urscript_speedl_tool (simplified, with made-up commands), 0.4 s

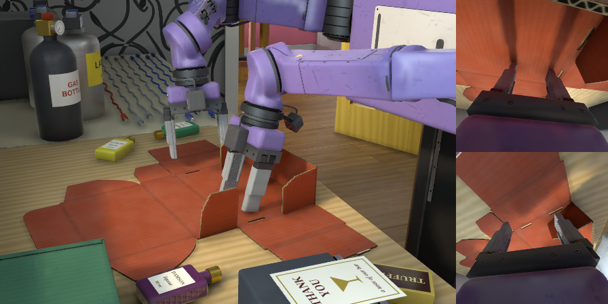R -55 349 930, 9 98 -15, 98 -6 20, 88. L 20 371 767, -23 96 -14, 51 0 -86, 60. Base. Camera 1119, 0 36 93, 100 0 0

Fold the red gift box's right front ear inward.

right: speedl(in_tool([-0.003, 0.086, 0.028, 0.00, 0.01, 0.60]), a=5)
right: rq_move(16)
left: speedl(in_tool([0.000, 0.000, 0.000, 0.00, 0.00, 0.00]), a=5)
left: rq_move(92)
set_base([0.000, 0.000, 0.000])
